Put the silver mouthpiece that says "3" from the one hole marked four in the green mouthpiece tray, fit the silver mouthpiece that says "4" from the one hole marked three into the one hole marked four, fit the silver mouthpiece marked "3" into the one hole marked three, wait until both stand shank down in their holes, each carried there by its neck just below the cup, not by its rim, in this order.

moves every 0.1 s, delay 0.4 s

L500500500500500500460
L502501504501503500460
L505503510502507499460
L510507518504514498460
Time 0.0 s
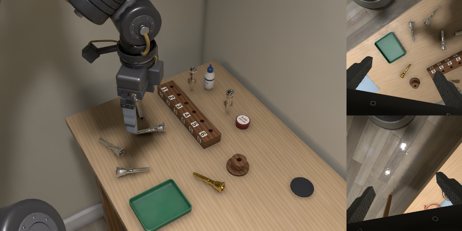C546 R473659290500600500524500597110e440576238 L485644390500600500524500597110e433563426

L515510525506520498460
L519513533509527497460
L523515539511532497500
L525517541512535497500
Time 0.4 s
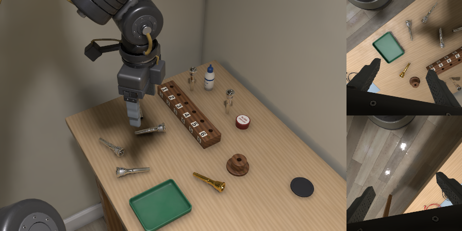C546 R473659290500600500524500597110e440576238 L486644393501600502530498595076e434563426

L526518542514536497500
L526519540515537497500
L526519539517537497500
L526519537518536497500
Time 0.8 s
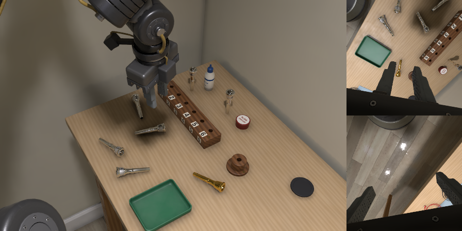C546 R473660290500600500524500597110e440576238 L494650405507599512562487577030e436564426

L526519536519535497500
L525520534520534498500
L525521532522533498500
L525522529523532497500
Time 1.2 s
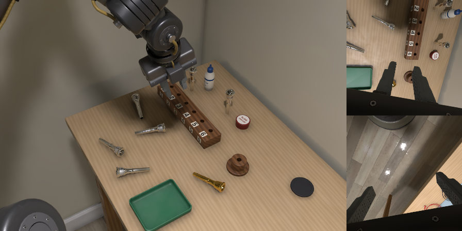C546 R473660290500600500524500597110e440576238 L504657421519595525590473535030e439567427

L524522526525530497500
L523523523527529496500
L523523519528528496500
L524527516528527495500
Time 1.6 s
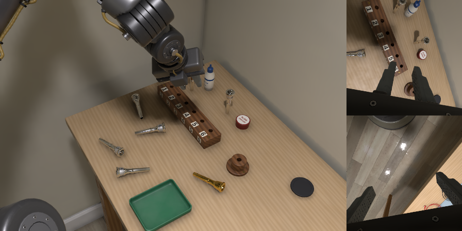C546 R473659290500600500524500597110e440576238 L514665434535586538594468485030e442572429

L526534516527527496500
L525538514523524496500
L522539513518519497500e513537511
L517532510512514498500
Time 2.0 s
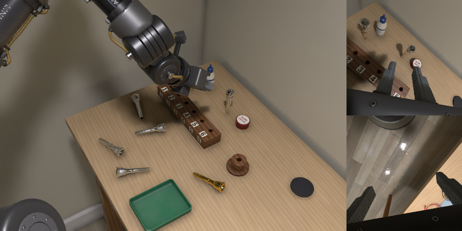C546 R473659290500600500524500597110e440576238 L523674443555568548578478441030e448579431

L512522506507509499500
L507512502503505500500
hold
L500501499
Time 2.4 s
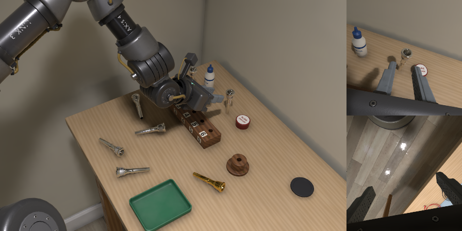C546 R473659290500600500524500597110e440576238 L532689448571552547556497417030e454593435

hold
hold
L504504503500501499497
L509509506500501499497
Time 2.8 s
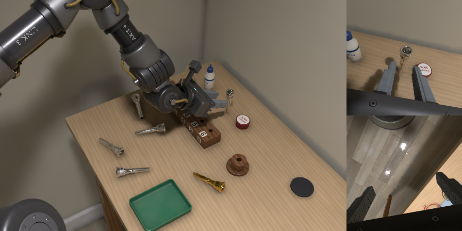C546 R473660290500600500524500597110e440576238 L535693450574550545551501414030e457598435

L513514510500500500500
L516514511
L515511509
L511507506
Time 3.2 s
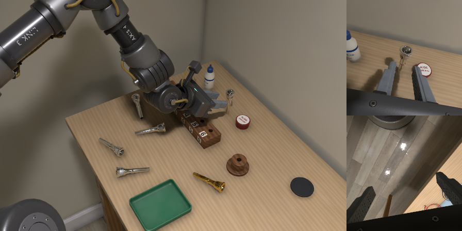C546 R473659290500600500524500597110e440576238 L536695450575550544550500414027e458600435

L505503503
L501501501
hold
L500500500500500500473
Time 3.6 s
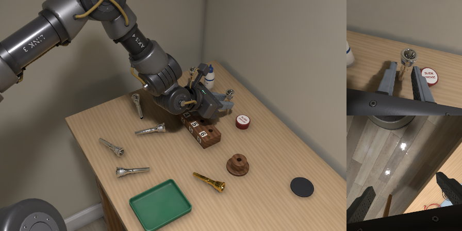C546 R473660290500600500524500597110e440576238 L542699454575550544551500414027e461604434

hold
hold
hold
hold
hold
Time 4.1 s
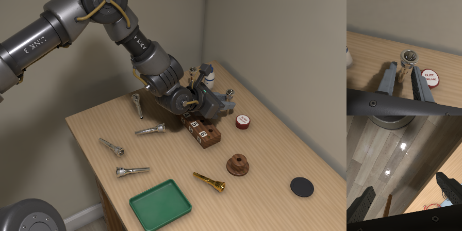C546 R473660290500600500524500597110e440576238 L542700454575550544551500414017e462606434

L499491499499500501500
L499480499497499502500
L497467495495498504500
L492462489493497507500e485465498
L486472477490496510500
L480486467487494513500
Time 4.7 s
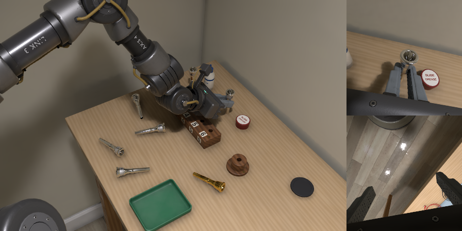C546 R473660290500600500524500597110e440576238 L542699454574550544551500414013e461605434

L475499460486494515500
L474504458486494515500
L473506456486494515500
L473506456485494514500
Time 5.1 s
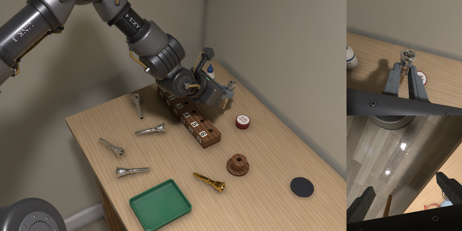C546 R473659290500600500524500597110e440576238 L539687449567563540554496416012e455591433

L473505455485494514500
L472505455485494515500
L472505455485494515500
L473505455485494515500
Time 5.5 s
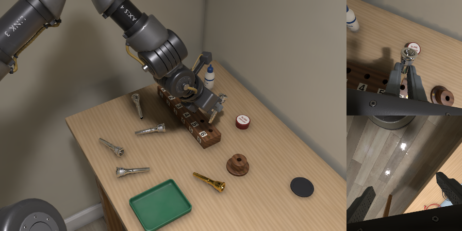C546 R473660290500600500524500597110e440576238 L530688435552579533561492421012e455586430

L473505455485494515500
L472504454485494515500
L472504454485495515500
L473503454485495514500
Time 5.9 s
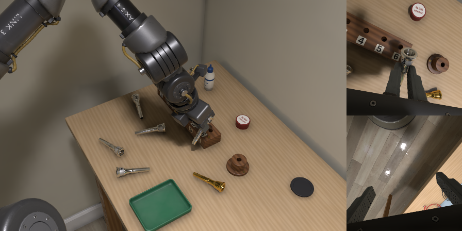C546 R473660290500600500524500597110e440576238 L519690418534592519569490428012e456583426

L473503454485494514500
L474504455485494514500
L475509458485494515500
L478514464485495515500
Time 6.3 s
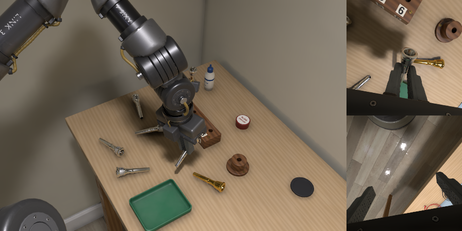C546 R473660290500600500524500597110e440576238 L509691401514599502576491436012e457583424

L483521473486495514500
L489525481487495512500
L494524489491496509500
L497519495494497505500
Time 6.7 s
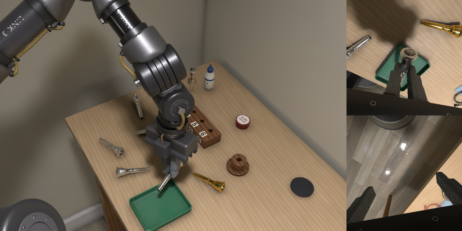C546 R473659290500600500524500597110e440576238 L499693384496599484583494444012e459586425

L499510498497499502500
hold
hold
hold
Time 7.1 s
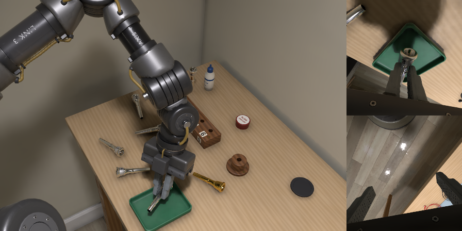C546 R473660290500600500524500597110e440576238 L494702376482593467587500450012e464596426

hold
L500501501505500497500
L501503502511500494500
L501504503514500492500
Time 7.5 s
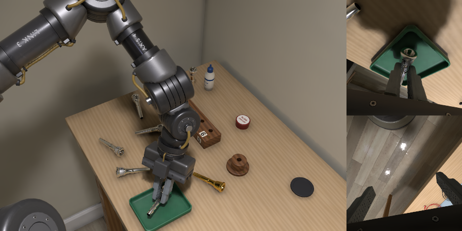C546 R473659290500600500524500597110e440576238 L493705375480591465587500451012e465599427

L502504503514500493500
L501504502509500495500
L500505501
L499505501
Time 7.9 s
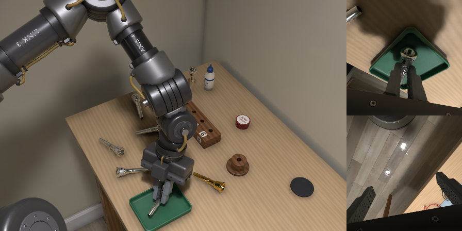C546 R473660290500600500524500597110e440576238 L494706376485595473587500451012e465597425

L499504500
L500499500
hold
L500499500
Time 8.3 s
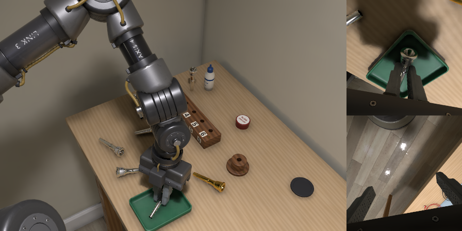C546 R473660290500600500524500597110e440576238 L494707377491598483587500451012e468594420

hold
hold
hold
L500500500500500500518
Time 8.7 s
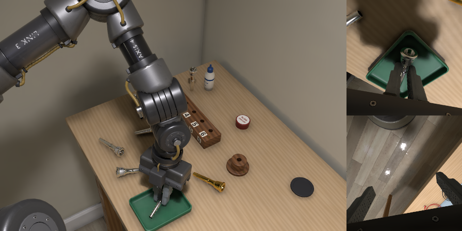C546 R473660290500600500524500597110e440576238 L494707377490598483587500451012e468594420

hold
hold
hold
L500495500501500500500
L500487501503500499500
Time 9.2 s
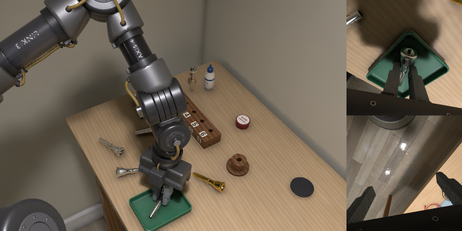C546 R473660290500600500524500597110e440576238 L494707377491598483587500451023e468594420

L501476504506500497500
L502466511510500494500
L504463523513500493500e484475501
L506470538516500491500e484482507
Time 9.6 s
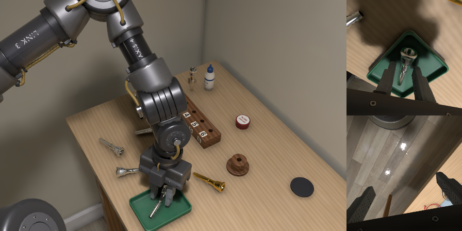C546 R473660290500600500524500597110e440576238 L494706377491598484587500451030e467594420

L508481551517500491500
L510490560518500490500
L511493563518500490500
L510494563519500490500
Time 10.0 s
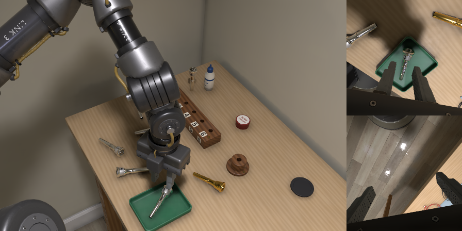C546 R473660290500600500524500597110e440576238 L495694383499600497587500451030e463585419

L510493564519500490500e491506515
L510494565519500490500e492511518
L510494564518500490500e492510517
L510493564519500490500e494507512
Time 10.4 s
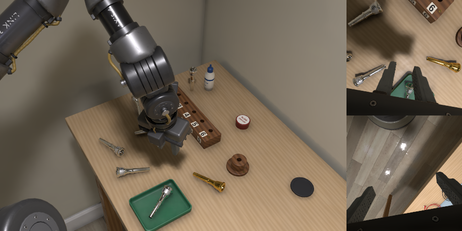C546 R473660290500600500524500597110e440576238 L500689408513596523587500451030e457580423

L510492563519499490500
L509492563519499490500
L510494562519500489500
L511500561519500489500
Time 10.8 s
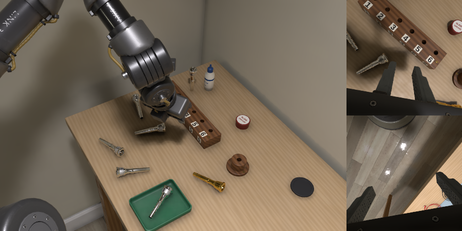C546 R473659290500600500524500597110e440576238 L503687430524587542587500450030e454583429

L512508555518500490500
L511518546516500491500
L510522533513500493500
L507520522510500495500
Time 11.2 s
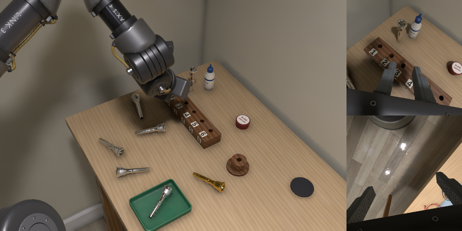C546 R473659290500600500524500597110e440576238 L507684454535571562587500451030e452587433

L505514512506500497500
hold
hold
hold
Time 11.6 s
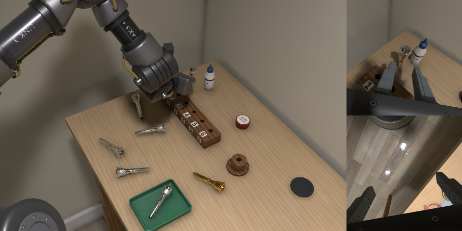C546 R473660290500600500524500597110e440576238 L512691470541554574587500451030e456597435

hold
L502505504500500500497
L504509509500500500497
L506513515
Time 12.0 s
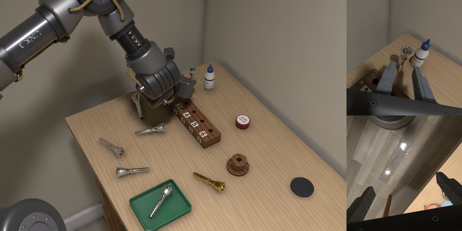C546 R473659290500600500524500597110e440576238 L513693472542550576587500451030e460601434

L508514517
L507511515
L506507510
L503503505500501499500
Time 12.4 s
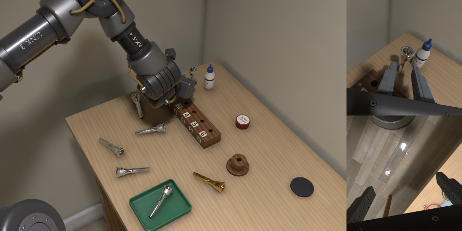C546 R473660290500600500524500597110e440576238 L514695474542550576587500451027e460603434

hold
hold
L500500500500500500473
hold
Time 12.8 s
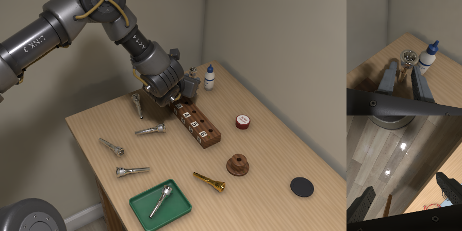C546 R473660290500600500524500597110e440576238 L516699479542550576587500451027e460607435

hold
hold
hold
hold
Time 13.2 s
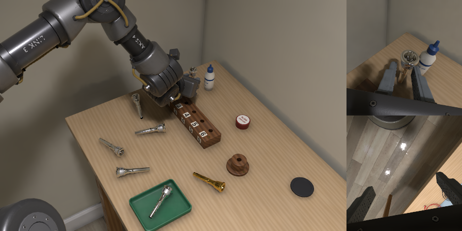C546 R473659290500600500524500597110e440576238 L516700480543550575587500451026e460607436

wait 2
L499491499
L499482499
L500470497
L500463492500501500500
L501467476500505500500
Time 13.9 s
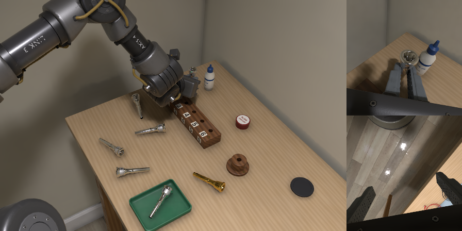C546 R473660290500600500524500597110e440576238 L516700480543550575587500451013e460607436

L500479459500509500500e499478490
L501491448501511500500e509484483
L502497446501512500500e514490480
L502503450500511500500e515495481
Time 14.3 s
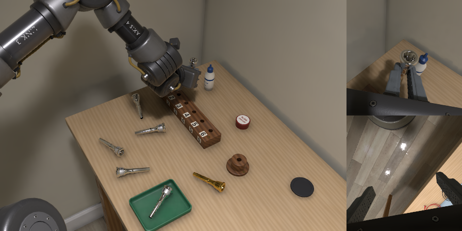C546 R473659290500600500524500597110e440576238 L516687476545550574586500448013e455597437

L501507458500510500500
L500510472500508500500
L500511484500505500500
L500508494
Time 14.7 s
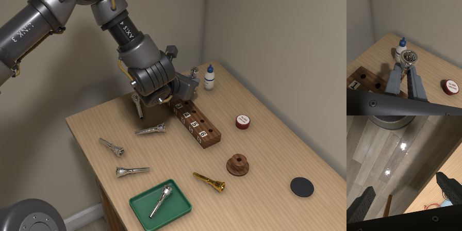C546 R473660290500600500524500597110e440576238 L517685458554550568578500437013e458593432

hold
L500500499500501500500
hold
hold
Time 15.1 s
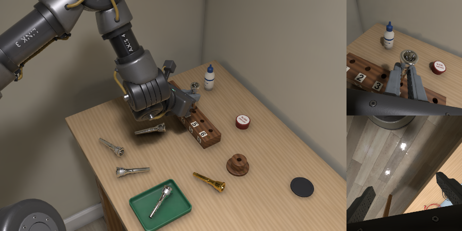C546 R473660290500600500524500597110e440576238 L517688448560550563572500431013e462594427

hold
L500500500
L500502500
L500503500
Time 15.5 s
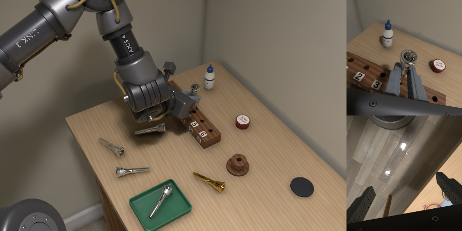C546 R473659290500600500524500597110e440576238 L517689448561550562571500430013e463595427

L500504500
L500504500
L500505500
L500505500
L500506500
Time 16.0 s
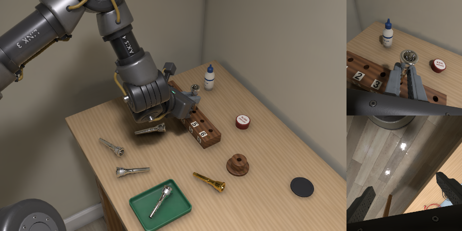C546 R473660290500600500524500597110e440576238 L517690448561550562571500430013e463595427

L500506499
L499505499
L499505500
L500505500
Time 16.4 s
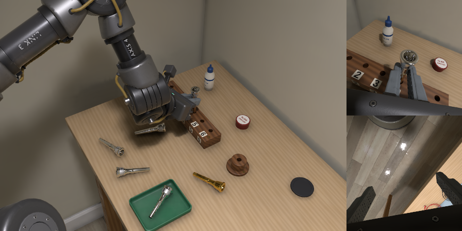C546 R473660290500600500524500597110e440576238 L517692448561550562571500430013e464597427

L500505500
L500505500
L500505500
L499506500
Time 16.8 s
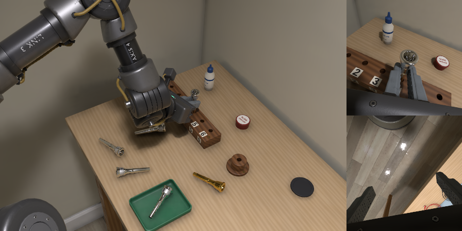C546 R473660290500600500524500597110e440576238 L517694448561550562571500430013e465599426

L499506500
L500506500
L500504500
L500499500
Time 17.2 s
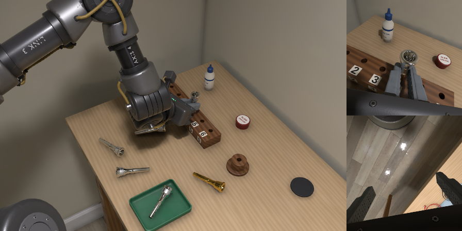C546 R473660290500600500524500597110e440576238 L517696448561550562571500430013e466601426

hold
hold
hold
hold
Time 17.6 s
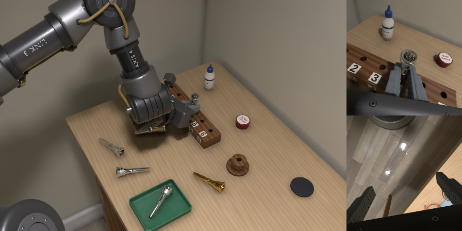C546 R473659290500600500524500597110e440576238 L517698448561549562571500430013e467602425

L499500500
L500500500500500500514
L500500500500500500513
hold
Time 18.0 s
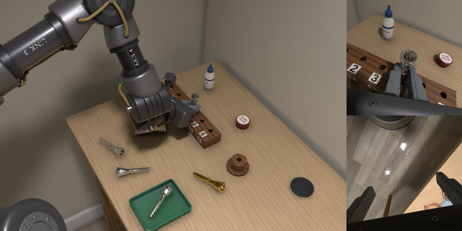C546 R473660290500600500524500597110e440576238 L517698448561550562571500430013e467602426

hold
L498498498
L494493494
L489486488499500500500
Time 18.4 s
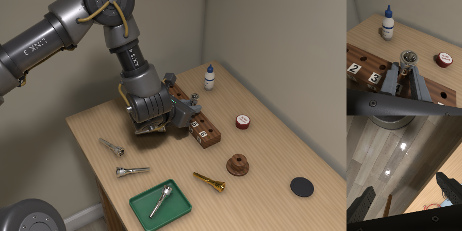C546 R473659290500600500524500597110e440576238 L517698448561550562571500430026e467602426

L484477483496499503500
L482471480493498506500
L484473481489497509500
L488480480485497511500
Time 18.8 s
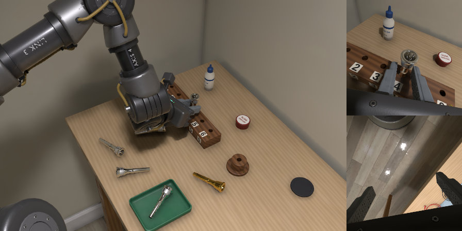C546 R473660290500600500524500597110e440576238 L516696447561550562571500430026e467601425

L491488476483497512500
L492495472483497512500
L492500468483497513500
L492504465483497513500
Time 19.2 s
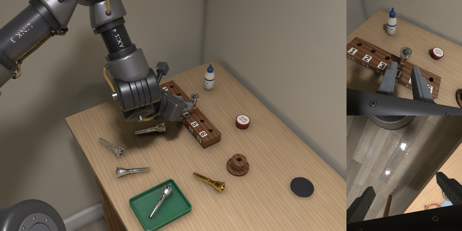C546 R473660290500600500524500597110e440576238 L509686439554562557573499432026e461590427

L492506463483497513500
L492508463483497512500
L493508463483497512500
L492508462483497512500
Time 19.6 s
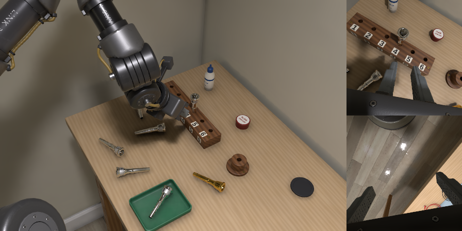C546 R473660290500600500524500597110e440576238 L506685428540581543576496435026e452584431

L492507462483497513500
L492506462483498513500
L493506462483497512500
L492506463483497512500
